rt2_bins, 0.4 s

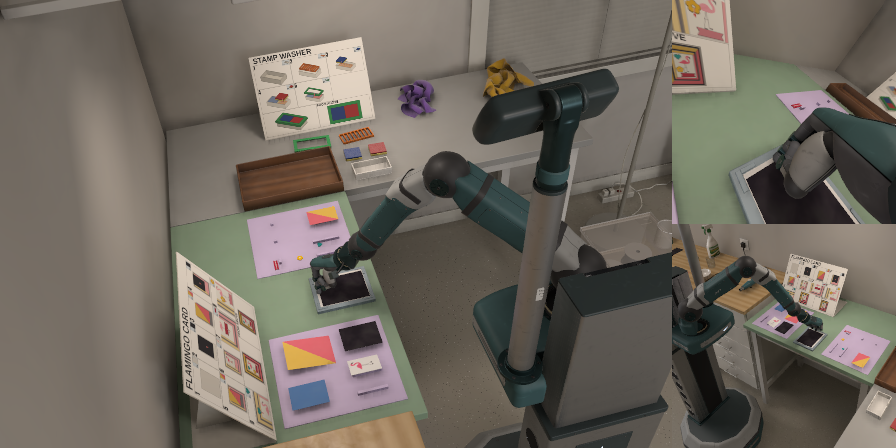R 450 508 23, -13 24 -96, 86 50 1, 0, tips 21 44 80, 17 47 124, 6 44 75. Base. Camera -779 618 1360, 74 -11 -67, -22 -97 -9

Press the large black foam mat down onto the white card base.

0 128 129 131 128 128 128 255 128 128 128 128 128 128 128 128 128 128 128 128
